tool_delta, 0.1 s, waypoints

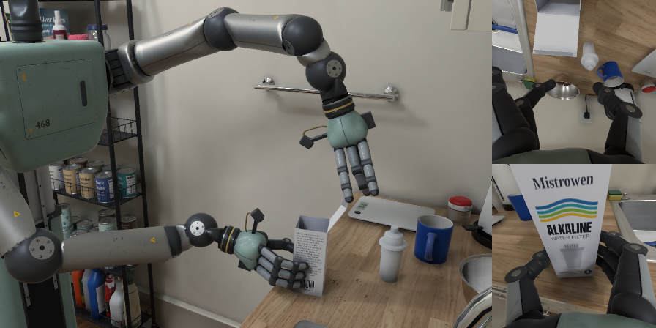R 118 505 827, 94 21 -27, -28 0 -96, 62, tips 0 -41 145, 23 38 147, 0 38 147, -23 38 147. L 241 314 826, 38 92 -13, 29 2 96, 59, tips 0 40 145, 23 -102 129, 0 -37 146, -23 -102 129. Camera 558, 0 32 95, 100 0 0

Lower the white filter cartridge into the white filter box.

R500500501499500499486t500505500i500498499m500498499r500498499 L481530539499505499479t500488500i500500500m500511500r500500500
